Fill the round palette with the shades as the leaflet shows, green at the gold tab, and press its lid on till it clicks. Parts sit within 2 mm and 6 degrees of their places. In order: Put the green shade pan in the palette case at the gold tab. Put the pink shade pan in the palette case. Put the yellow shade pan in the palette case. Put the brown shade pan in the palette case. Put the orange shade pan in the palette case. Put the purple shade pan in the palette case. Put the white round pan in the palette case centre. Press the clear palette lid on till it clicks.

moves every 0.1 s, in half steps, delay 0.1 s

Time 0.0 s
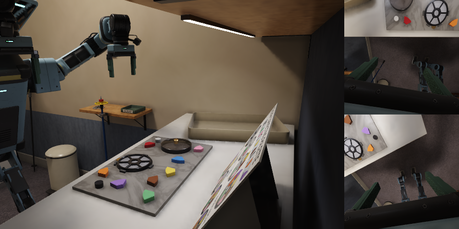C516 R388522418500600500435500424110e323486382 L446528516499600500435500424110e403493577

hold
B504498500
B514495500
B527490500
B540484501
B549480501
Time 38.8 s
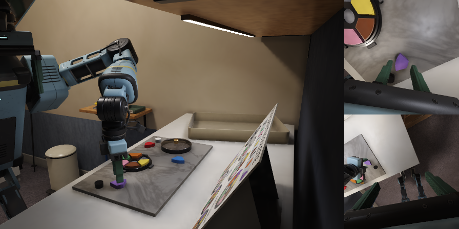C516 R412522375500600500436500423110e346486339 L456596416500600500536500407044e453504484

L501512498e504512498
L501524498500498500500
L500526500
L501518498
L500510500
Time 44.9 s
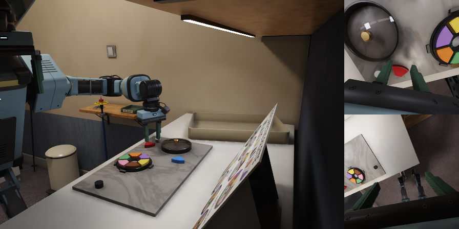C516 R412522375500600500436500423110e346486339 L478593491500600499415499447044e425545546

L518508569
L511510540
hold
L502500504
hold
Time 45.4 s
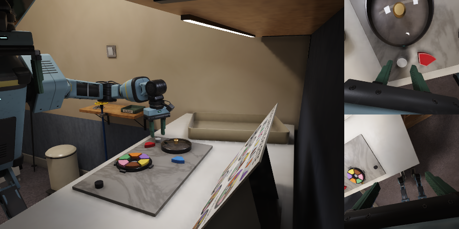C516 R412522375500600500436500423110e346486339 L482595507500600500415500447044e419551549

hold
L501512496
L502524494
L502526497
L500518500
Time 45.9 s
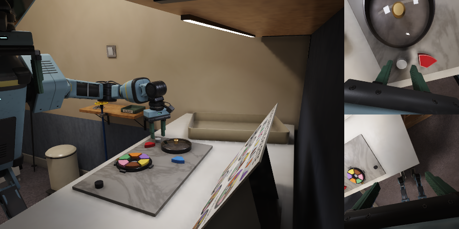C516 R412522375500600500436500423110e346486339 L482598506500600500415500447044e419551549

L500508500
hold
hold
L500500500500500500477
hold
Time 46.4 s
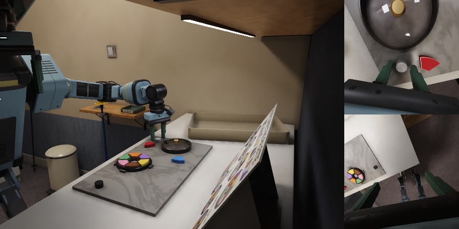C516 R412522375500600500436500423110e346486339 L483600506500600500415500447044e419551549

hold
hold
L500498500
L500488497
L497476490
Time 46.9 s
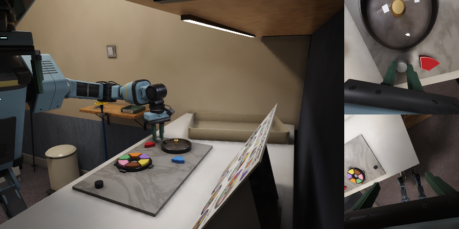C516 R412522375500600500436500423110e346486339 L482600506500600500415500447025e419551549

L489468468
L477462442
L466468417
L461476399
L460484394
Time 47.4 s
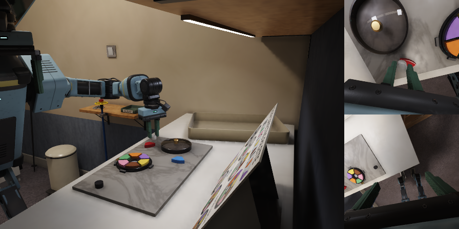C516 R412522375500600500436500423110e346486339 L477591491500600501415501447025e423547547

L458492392
L457500391
L460506394
L465514404e552424434
L469522419e542446437
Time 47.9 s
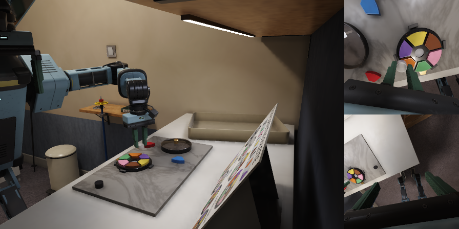C516 R412522375500600500436500423110e346486339 L466591463500600501415501447025e437526535

L478526448
L490522473
L497516490
hold
hold
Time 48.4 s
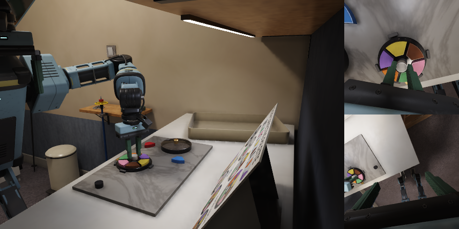C516 R412522375500600500436500423110e346486339 L462596453500600500415500447025e444518525

hold
L500500500
L500504497
L500508497
L500510500
L500510500
L500510500
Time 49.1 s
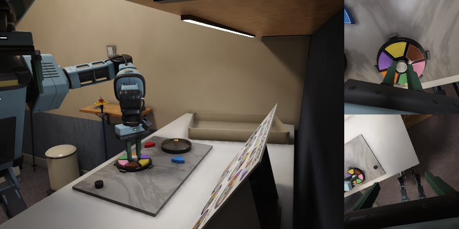C516 R412522375500600500436500423110e346486339 L462597453500600500415500447025e444518524

L500508500
hold
hold
hold
L500500500500500500510
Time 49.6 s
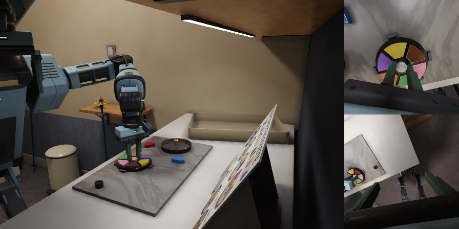C516 R412522375500600500436500423110e346486339 L462599453500600500415500447025e445518524

hold
hold
hold
L500502500500500500500
L500496500500500500496
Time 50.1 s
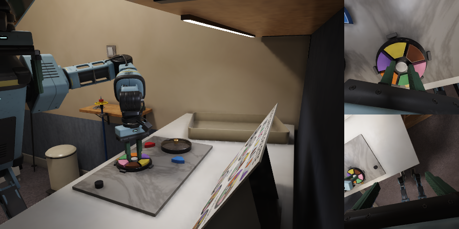C516 R411522375500600500436500423110e346486339 L462598453500600500415500447031e445518524

L500488500
L500478500
L509472509
L524472522
L546476539
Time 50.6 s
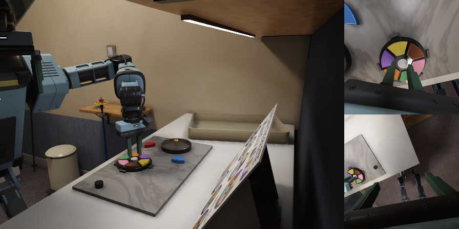C516 R412522375500600500436500423110e346486339 L464593454500600500415500447027e444518525

L567484557
L579488568
L583490573
L585494574
L585496574
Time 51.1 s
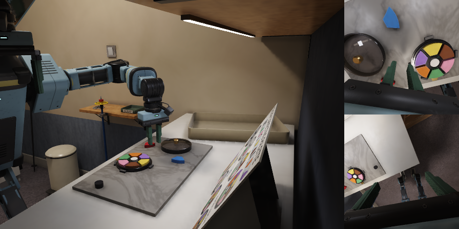C516 R412522375500600500436500423110e346486339 L483589471500600500415500447027e439524533

L581498569
L572500561
L555504546
L535508530
L518506515
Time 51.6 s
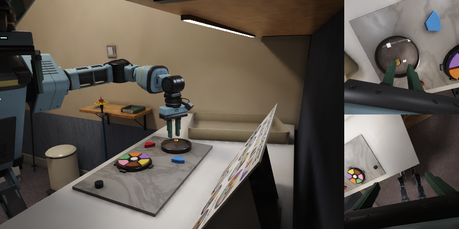C516 R412522375500600500436500423110e346486339 L501590487500600500415500447027e439523533

L508502506
hold
hold
L498520499500500500517
L500536497
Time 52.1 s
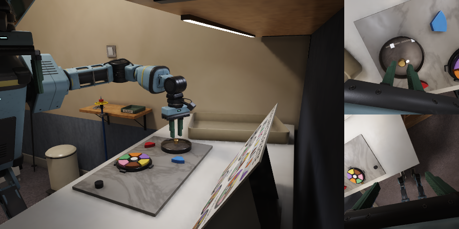C516 R412522375500600500436500423110e346486339 L503590488500600500415500447027e440523532

L501536498
L501526498
L500514500
hold
hold
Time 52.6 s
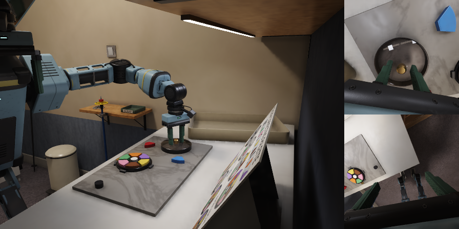C516 R412522375500600500436500423110e346486339 L503597488500600500415500447044e441523530

L500500500500498500467
hold
hold
hold
hold
hold
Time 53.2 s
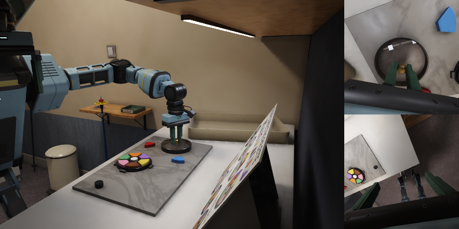C516 R412522375500600500436500423110e346486339 L503597488500600500416500446021e441523530

L500498500
L498488499
L493476495
L477462481
L458454463e488510516
L438458446
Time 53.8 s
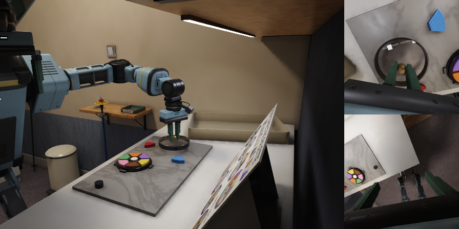C516 R412522375500600500436500423110e346486339 L499591485500600500416500446021e440523532

L424470434
L416482428499502502500
L413492426
L414502425
L415512426
